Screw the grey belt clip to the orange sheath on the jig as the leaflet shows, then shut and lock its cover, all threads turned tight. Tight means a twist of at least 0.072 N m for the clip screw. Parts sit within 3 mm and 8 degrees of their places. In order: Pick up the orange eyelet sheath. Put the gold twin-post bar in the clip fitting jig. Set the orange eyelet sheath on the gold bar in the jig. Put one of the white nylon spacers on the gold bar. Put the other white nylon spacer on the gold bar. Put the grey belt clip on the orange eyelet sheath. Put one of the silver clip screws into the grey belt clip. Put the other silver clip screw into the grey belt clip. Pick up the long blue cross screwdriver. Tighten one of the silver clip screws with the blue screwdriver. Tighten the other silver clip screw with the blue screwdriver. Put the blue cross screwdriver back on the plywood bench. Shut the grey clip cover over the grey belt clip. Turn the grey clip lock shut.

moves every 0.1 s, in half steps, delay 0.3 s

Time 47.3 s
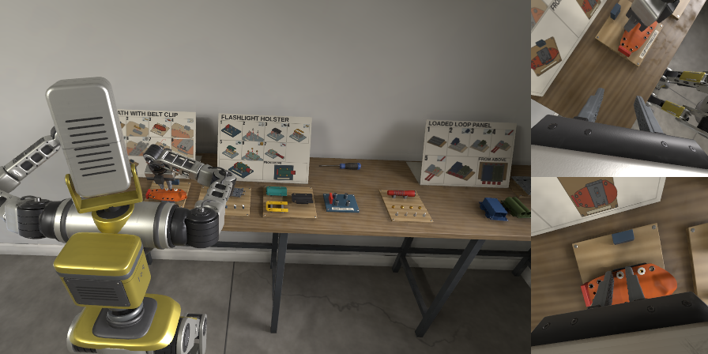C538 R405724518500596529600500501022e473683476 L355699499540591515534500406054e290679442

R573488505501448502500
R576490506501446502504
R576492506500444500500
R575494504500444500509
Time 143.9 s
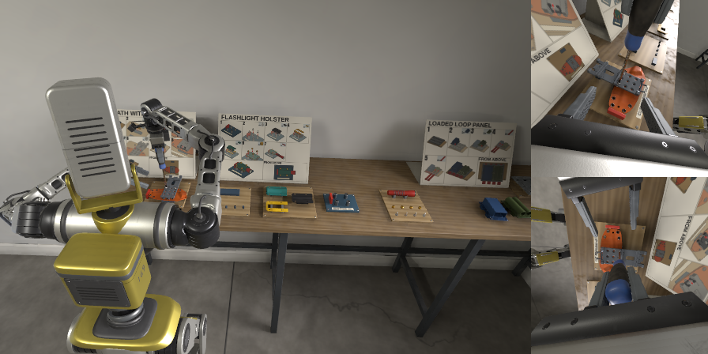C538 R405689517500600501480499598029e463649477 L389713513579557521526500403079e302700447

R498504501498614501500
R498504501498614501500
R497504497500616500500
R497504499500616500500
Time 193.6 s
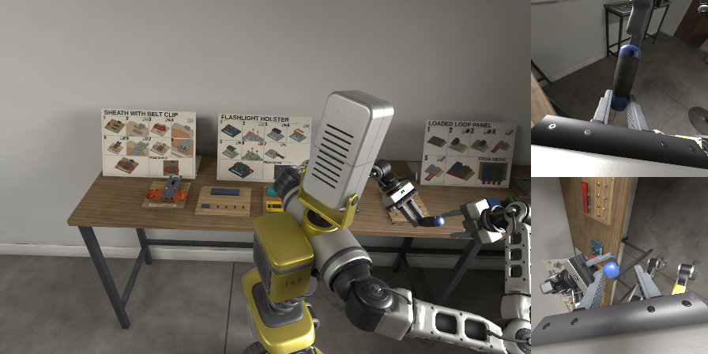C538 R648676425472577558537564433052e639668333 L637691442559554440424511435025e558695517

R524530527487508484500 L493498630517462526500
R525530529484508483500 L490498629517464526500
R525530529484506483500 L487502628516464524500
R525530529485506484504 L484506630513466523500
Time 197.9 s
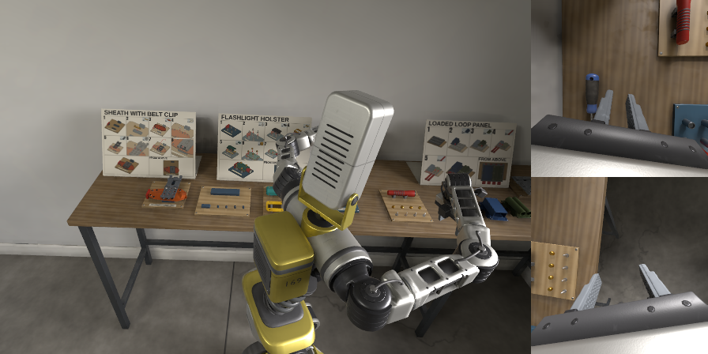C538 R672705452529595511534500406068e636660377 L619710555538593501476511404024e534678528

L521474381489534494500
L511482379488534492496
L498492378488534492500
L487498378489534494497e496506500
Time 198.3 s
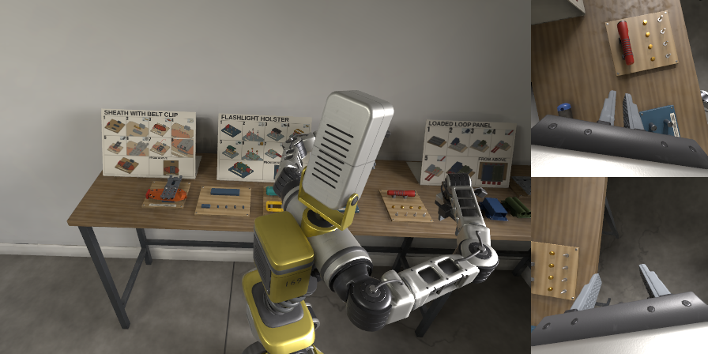C538 R672705452529595511534500406068e636660377 L627702534540591487457506410014e538678528

L481500378489534494500e496504500
L477504380487534495495
L476506387487532495500
R500500500 L479504401489528494500
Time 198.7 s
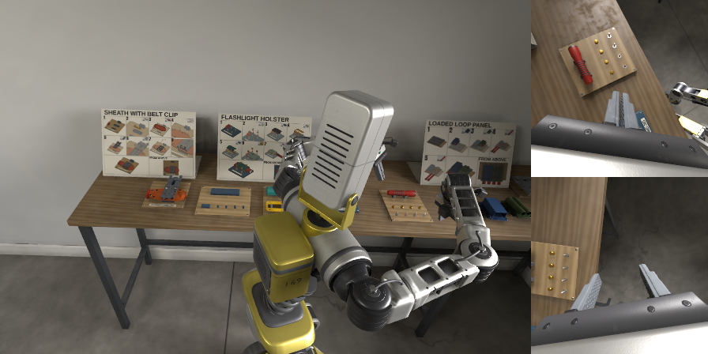C538 R672705452529595511534500406068e636660377 L627700508540587470436503423004e539680527

L486502428492520497500
L491502456495512498500
L495502478497506499500
hold
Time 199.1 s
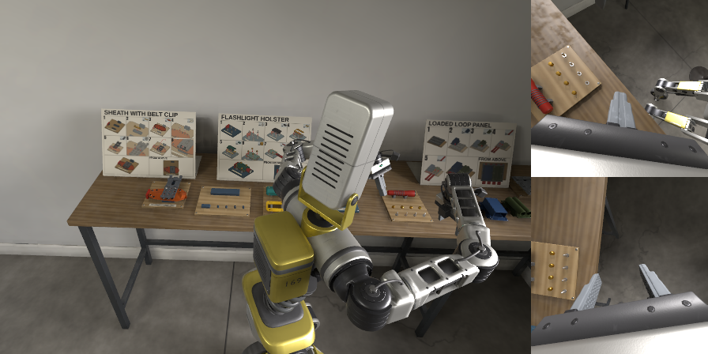C538 R672705452529595511534500406068e636659377 L622701483534582454419501441000e539683527

hold
hold
B498500499
B492500495
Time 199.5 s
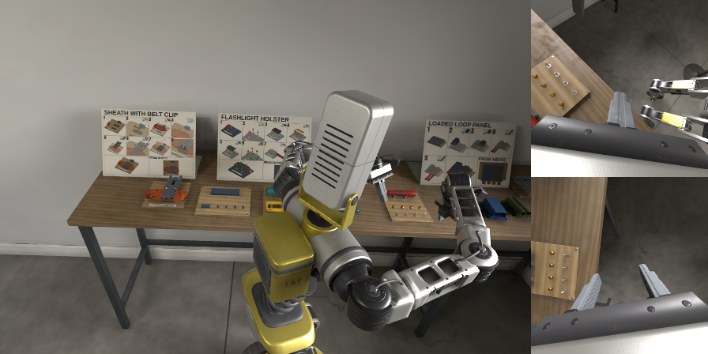C538 R672705452529595511534500406068e636659377 L621701479533581451417500445000e540684526

B484500489
B475500483
B467501478
R499498498 B460501473
B453501469
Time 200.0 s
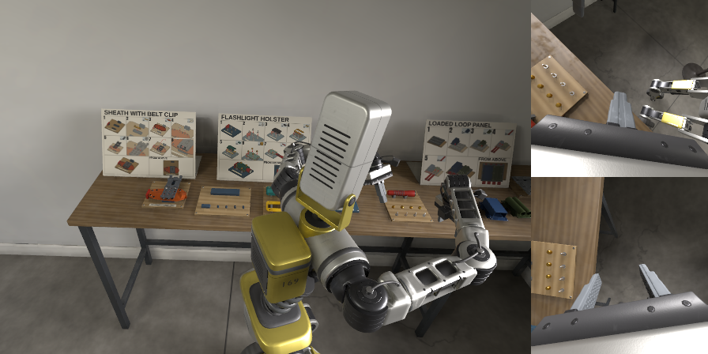C538 R669705448529595510532500405068e630659372 L619701475532581450416500446000e538684524

L499500498 B447502465
B441502461
B437503457
R499500498 B433503455
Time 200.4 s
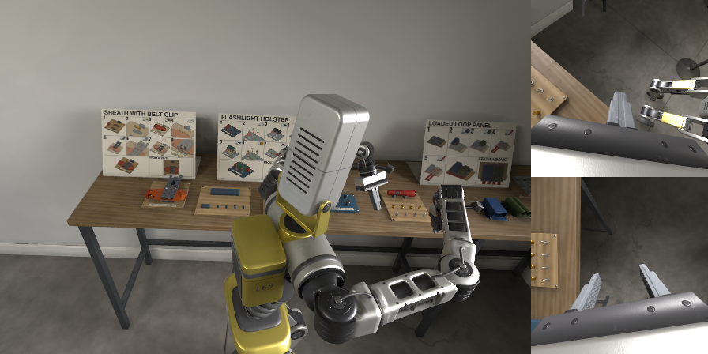C538 R658705433530595508526500403068e615659362 L610701465528581448412500452000e533684520

B430503453
L500498500 B429503452
B428503452
B428503452
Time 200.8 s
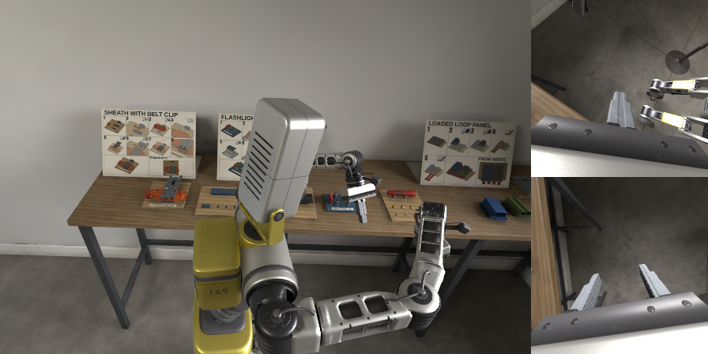C538 R633705407531595504512500401068e576659341 L589701445521581445406500465000e519684509

B429503452
B432503454
B435503456
B440502459
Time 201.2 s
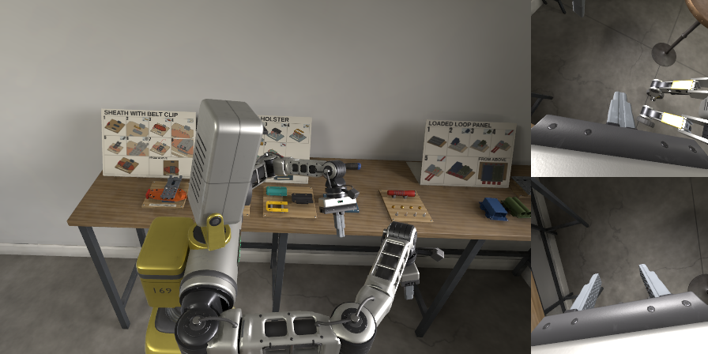C538 R603705385531595499497500400068e537660327 L566701428513581443402500479000e506684502

B445502463
B451502467
B457501471
R501500502 L501502502 B464501476
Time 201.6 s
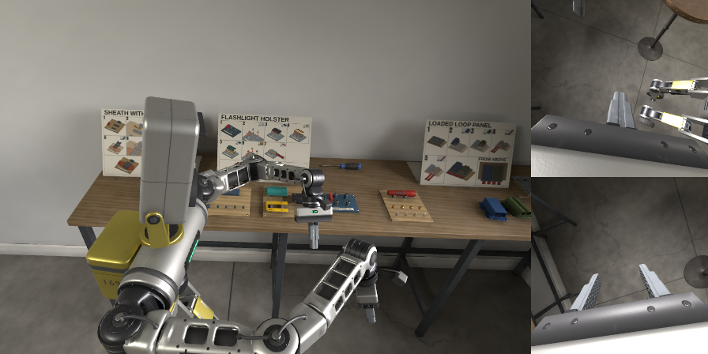C538 R575704369531595495485500401068e504660320 L543701417505581441400500492000e494684497

B472500481
B480500487
R503502501 B489500492
R503502501 B496500498
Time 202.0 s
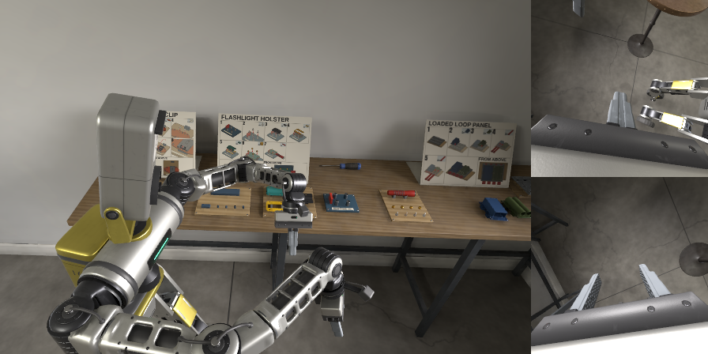C538 R557704361531595493477500403068e486660318 L529701411501581441400500499000e488684496

B500500504
L501500502 B500500511
B500500517
B500500523
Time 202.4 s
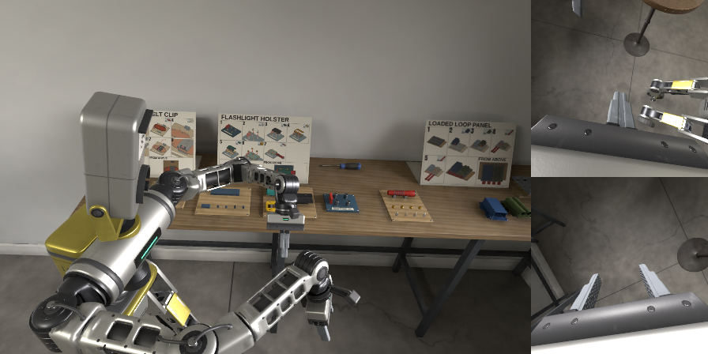C538 R551704359530595492475500403068e479659318 L524701410499581441400501502000e485684495

R501500502 B500500529
B499500535
B499500540
B500500546
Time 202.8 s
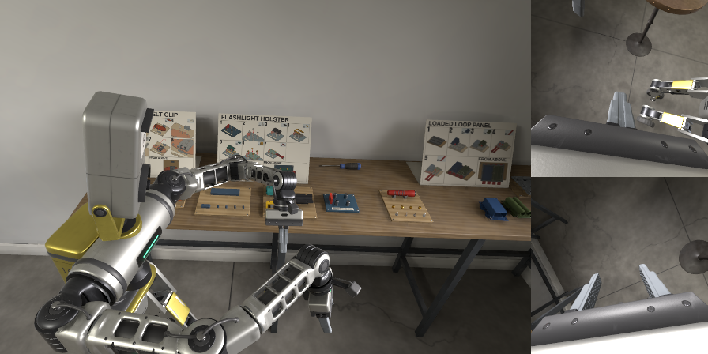C538 R553705366530595493479500402068e483659321 L524701415502581441400500497000e480684499

B500500551
R501500502 L501500502 B500500556
B500500561
B500500565
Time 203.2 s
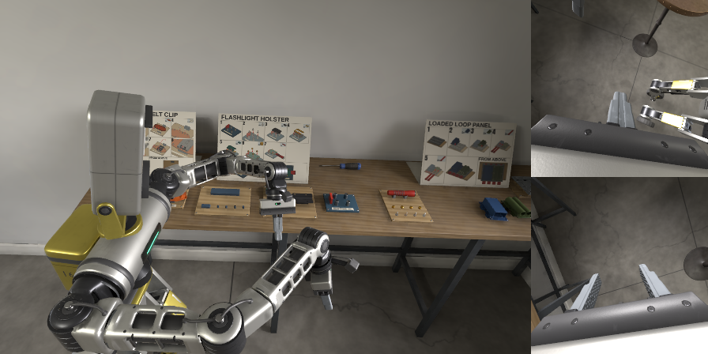C538 R555704383531595497491500400068e490659331 L520701428509581442401500485000e467684506

B500500569
R498500501500498500500 B500500573
L498500501 B500500577
B500500579
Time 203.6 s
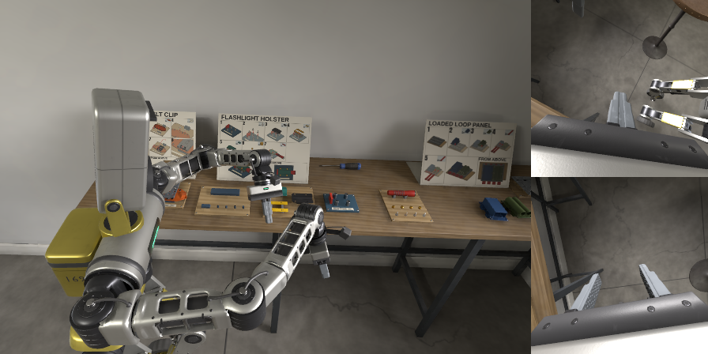C538 R554705413531595503511500401068e502659351 L511701450520581445406500466000e439684517

B500500581
B500500583
B500500585
B500500587
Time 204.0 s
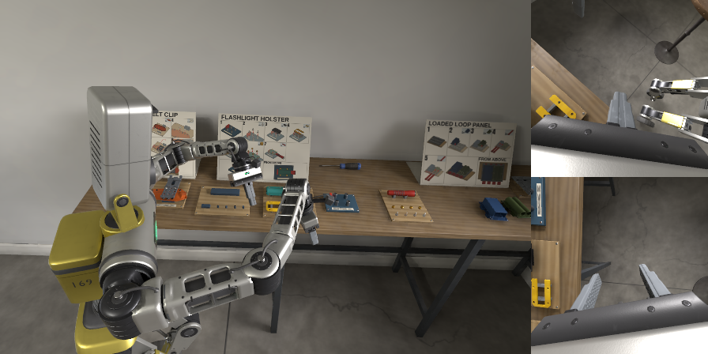C538 R547705441529595510532500405068e508659368 L497701470531581450415500448000e417684520

B500500588
B500500588
B500500587
B500500586
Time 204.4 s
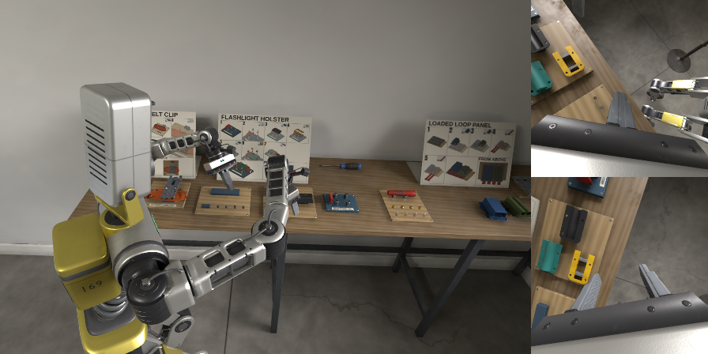C538 R530705474526595517554500416068e511659393 L475701489543581459431500428000e385684518

B500500585
B500500584
B500500582
B500500580
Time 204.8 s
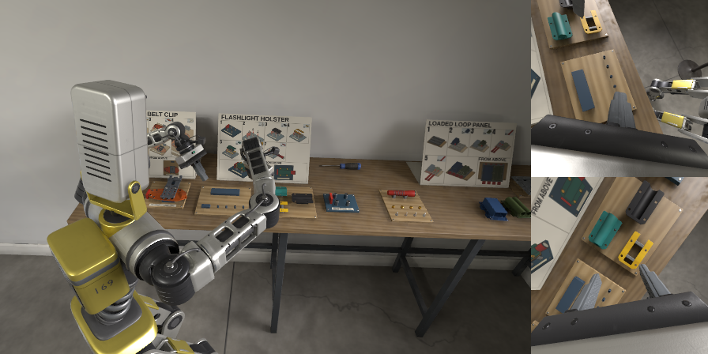C538 R501705506520595523576500435068e505659426 L444701504553581473454500411000e346684504

B500500577
B500500573
B500500569
B500500566
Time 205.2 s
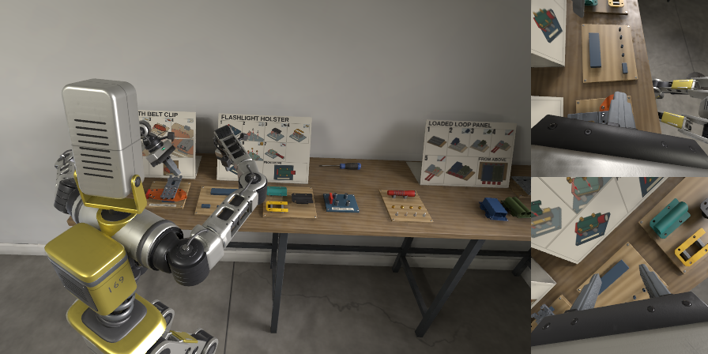C538 R471705525514595528589500455068e494659448 L416701509557581487477500403000e321684486

B500500562
B500500557
B500500552
R503500501 L503500501 B500500547
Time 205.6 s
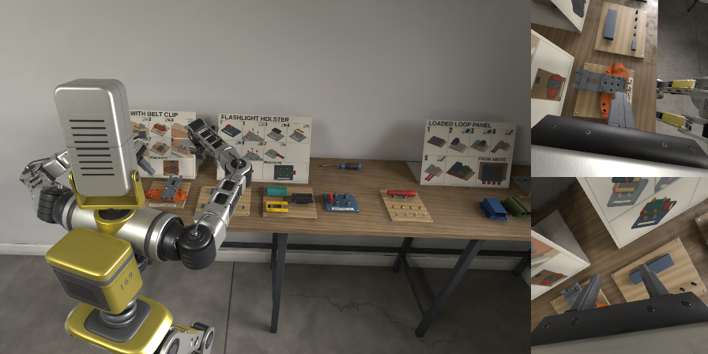C538 R443705534508595530597500474068e482659463 L392701508559581499497500400000e305684467

B500500541
B500500536
B500500530
B500500524
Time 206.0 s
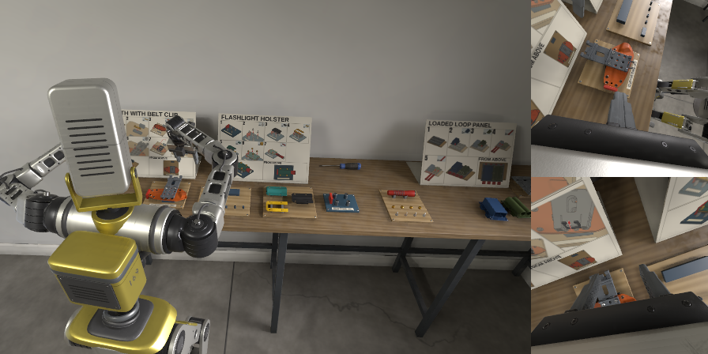C538 R424705538504595531599500488068e473659471 L377701505559581507511500401000e297684455

R502500499 B500500518
R504500498500502500500 L503500501 B500500511
B500500505
hold
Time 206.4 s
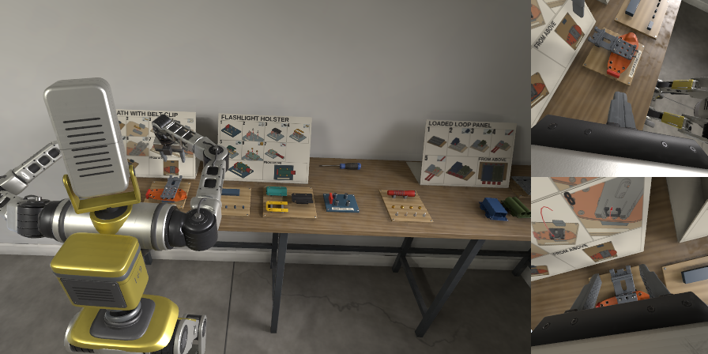C538 R411705539501595531600500497068e466659477 L367701502558581512520500402000e292684444

hold
R503514501 L510506504500506496500
R504534500 L522514511500512489500
R510560503 L535522516500520483500
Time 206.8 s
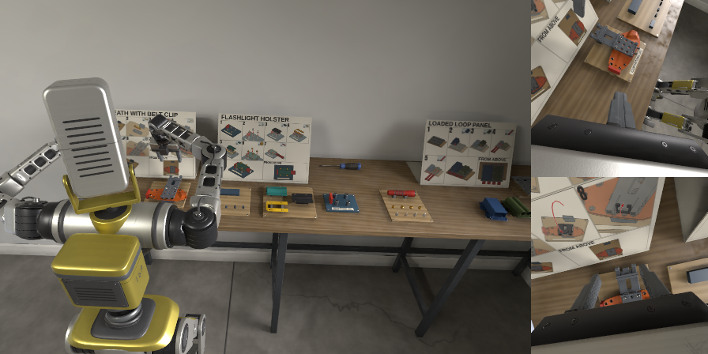C538 R408705539501595531600500498068e465659478 L365701501557581513522500402000e291684442

R512576502 L542526519500526478500
R509578501 L547528520501528476500
R505566502500502500500 L546526522501528476500
R501548502 L543526521499528477500
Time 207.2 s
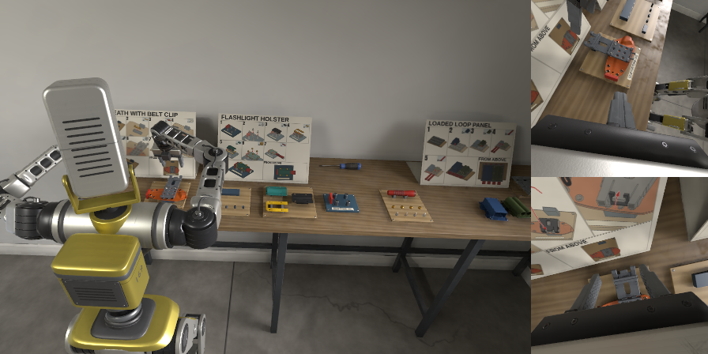C538 R409713539501595531600500498068e466663478 L370704503566575506511499401000e293687445

R500532500 L542526519500526478500
L536522515501522480500
R500504500 L529516512501516487500
L514510507500508494500
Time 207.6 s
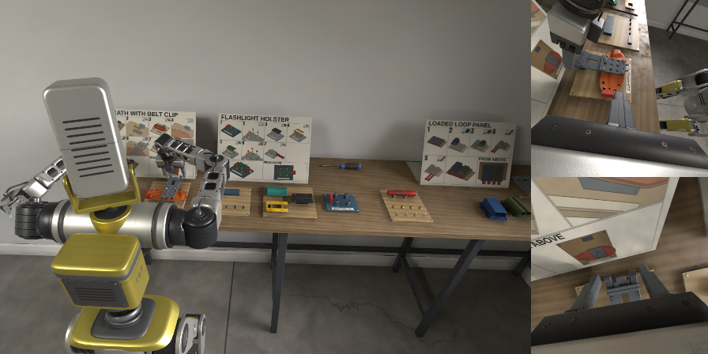C538 R410727539501595531600500497068e467671478 L381710508578561489487499401000e305696453

hold
hold
R499500498500500500497
R499500498500500500496
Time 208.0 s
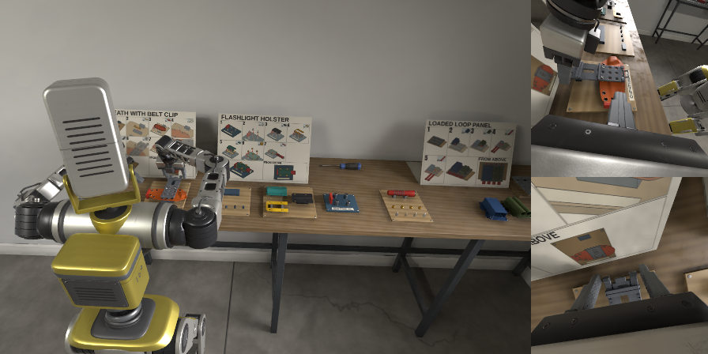C538 R410727539501595531600500497068e467671478 L384713510581556483480500402000e309699456

hold
R501500502500500500497
hold
R500500500500500500497
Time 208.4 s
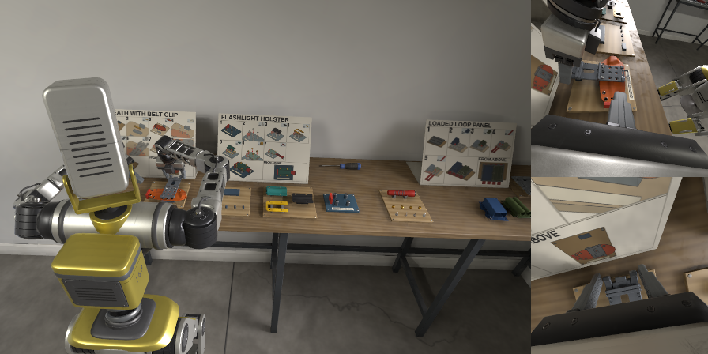C538 R410727539501595531600500497064e467671478 L384713510581556483480500402000e309699456

hold
R500498500500500500497
hold
hold
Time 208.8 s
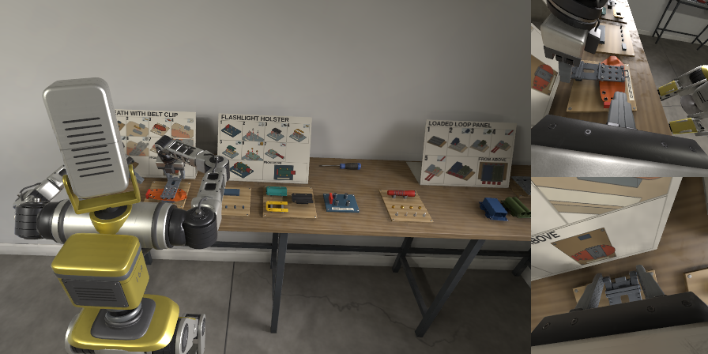C538 R410727539501595531600500497058e467671478 L384713510581556483480500402000e309699456

R500500500
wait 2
R499488498504500500500
R498474496509500501500
R499460492512500502500
R499454487513500501500
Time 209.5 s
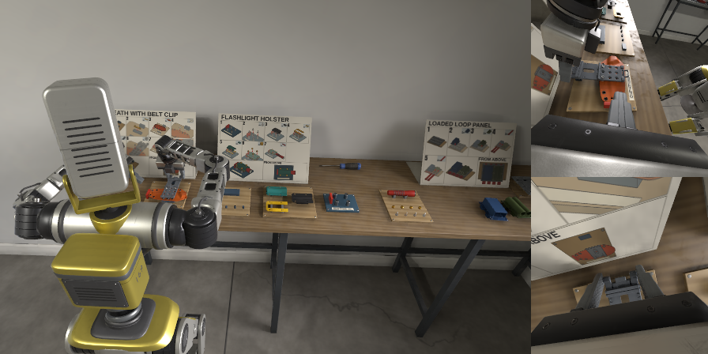C538 R410727539501595531600500497056e467671478 L384713510581556483480500402000e309698456

R501450480515500500500
R499454472516500498496
R499460466514500498509
R499466460513500499500
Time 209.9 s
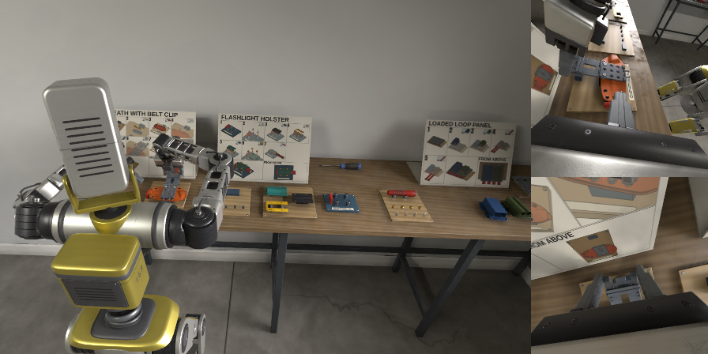C538 R410720538501592539600501497057e471667478 L384713510581556483480500402000e309698456

R499472455
R500480452502500499500
R499488449
R498496447496500500500
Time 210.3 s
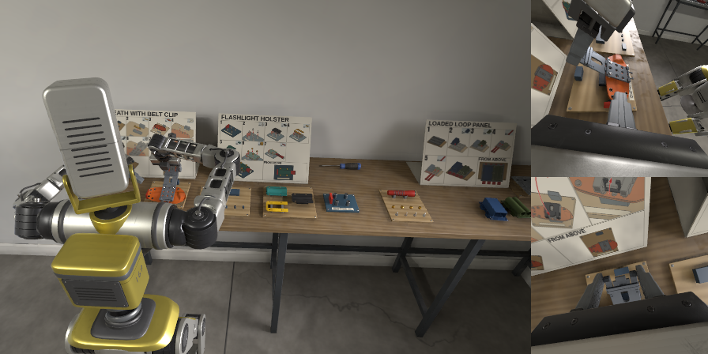C538 R410710529501587550600500498057e478662477 L384713510581556483480500402000e309699456

R498506447494500500500
R498514447491500499500
R498524447489500500500
R498528453489500500500
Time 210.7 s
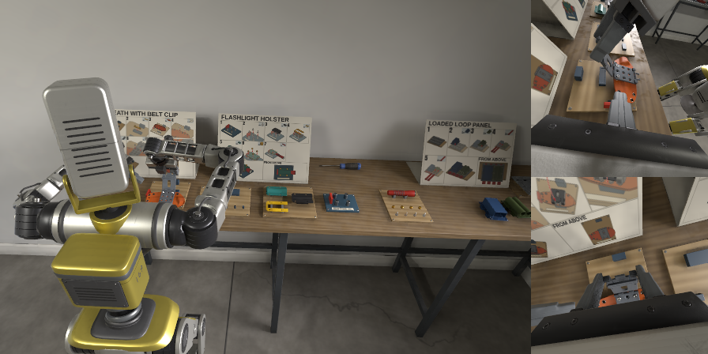C538 R410708520501587549600500498057e480661477 L384713510581556483480500402000e309699456

R499534460490500502500
R498540464489500500500
R499540472491500499500
R499536481494500500500
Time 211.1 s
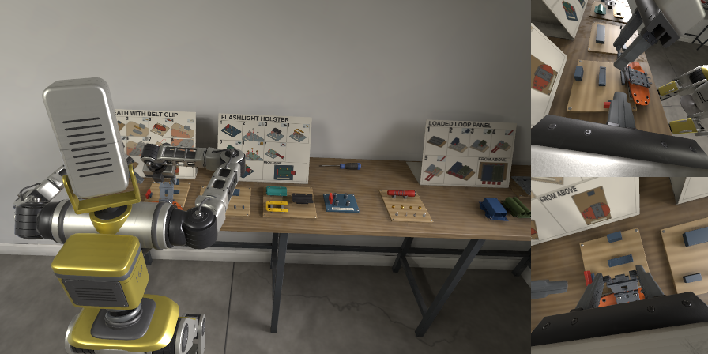C538 R409713508501590543600500498057e481664477 L384713510581556483480500402000e309698456

R499532487494500502500
R501528493494500502500
R500524496496500500500
R499522498
